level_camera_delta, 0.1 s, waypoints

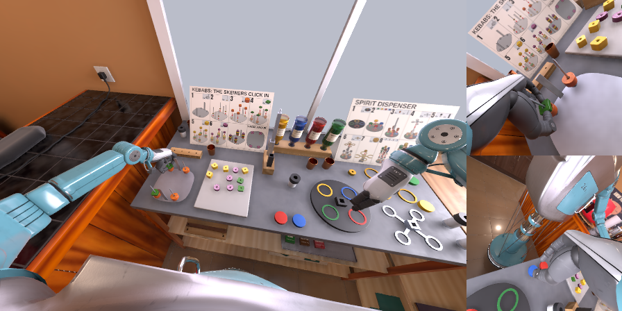R 356 418 185, 0 100 0, -89 0 -46, 10, tips 15 29 124, 16 65 125, 6 44 74. L -299 586 443, 0 100 0, -44 0 -90, 12, tips 17 -28 107, 18 -64 108, 6 -45 63. Base. Head 9 49. Camera 621, 0 75 66, 100 0 0

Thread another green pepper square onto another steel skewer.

R500500500500500500499t499500500i499500500m500500500 L500501500500500499502t500502500i500498500m500500500 B500500500 E504501
